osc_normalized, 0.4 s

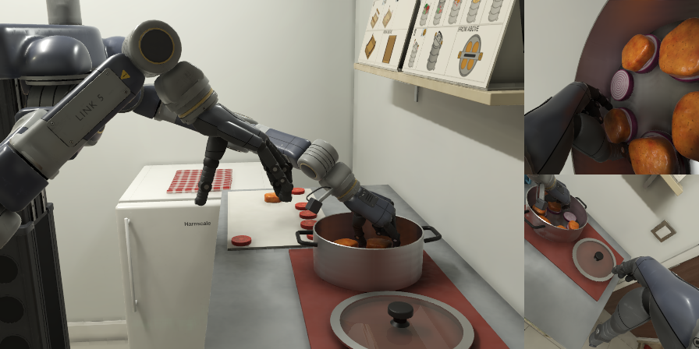R 358 -333 271, 0 0 -100, 99 17 0, 96, tips 15 -12 123, 21 106 124, 4 106 125, -13 107 122, -28 104 102. L 657 19 41, 24 34 -91, -82 58 0, 39, tips 15 -9 124, 15 -83 125, 6 -43 72, -10 -41 64, -22 -40 57. Base. Camera 358 -1072 490, 4 97 -25, 100 -5 -2

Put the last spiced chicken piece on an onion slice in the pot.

[0.000, 0.000, 0.000, 0.000, 0.000, 0.000, -1.00, 0.000, 0.000, 0.000, 0.000, 0.000, 0.000, 0.000, 0.000, 0.000, 0.000, 0.000, 0.000, 0.000, 0.000, 0.000, -0.003, -0.004, 0.130, 0.000, 0.000, 0.000, 0.18, 0.000, 0.000, 0.000, 0.000, 0.000, 0.000, 0.000, 0.001, 0.008, 0.000, 0.002, 0.010, 0.004, 0.004, 0.006, 0.000, 0.000, 0.000]
